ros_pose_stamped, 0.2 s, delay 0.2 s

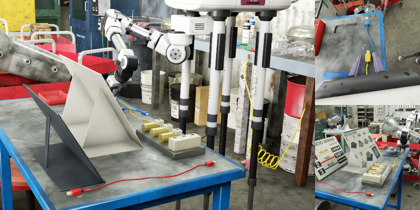R 586 8 28, 20 -61 -77, -95 -30 0, 30. Base. Camera 1162 1895 527, -38 -88 -27, -92 39 3
pose: {position: {x: 0.5861, y: 0.0085, z: 0.0279}, orientation: {x: 0.758, y: -0.555, z: 0.277, w: 0.201}}
gripper: {position: 0.0296}
base: {forward: 0.0000, left: 0.0000, turn_left: 0.000}

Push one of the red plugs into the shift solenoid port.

pose: {position: {x: 0.5871, y: 0.0045, z: 0.0209}, orientation: {x: 0.759, y: -0.555, z: 0.276, w: 0.200}}
